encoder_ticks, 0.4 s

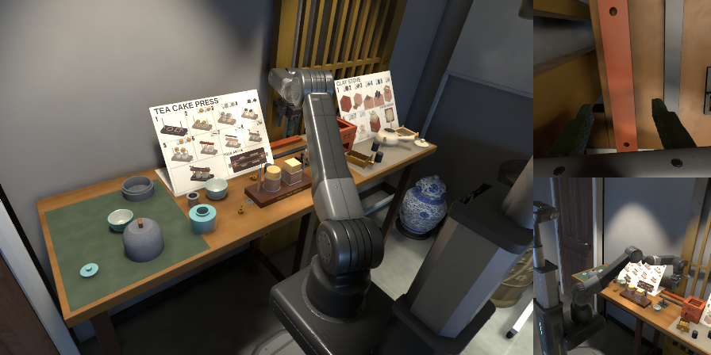R joints 24 63 31 3 79 -115, 719 -347 892, 12 1 -99, -99 -1 -12, 61. Torso joints 378. Base. Camera -211 476 1472, 64 -52 -56, -59 -81 7
2317,2768,2402,2084,2952,742,61,378,0,0,2048

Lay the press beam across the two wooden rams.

2317,2803,2440,2085,2879,738,61,378,0,0,2048
